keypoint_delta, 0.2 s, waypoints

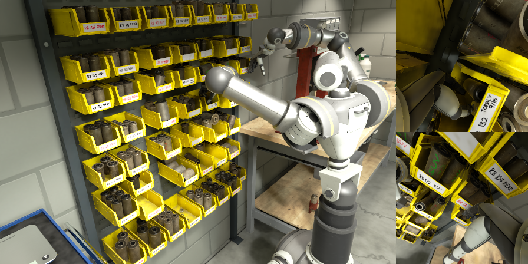R 277 286 1407, 0 100 0, -56 0 83, 81, tips 13 -10 103, 18 89 104, 3 90 105, -11 90 102, -24 88 86. L 7 411 1374, -52 85 8, 45 36 -82, 16, tips 13 -19 104, 13 -59 105, 5 -37 62, -8 -33 55, -18 -33 50. Camera 1619, -2 39 92, 100 5 0

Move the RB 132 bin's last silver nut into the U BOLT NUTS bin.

R500500500 L494496503522508475515514484t499500500i500500500m500500500r500500499l500500499
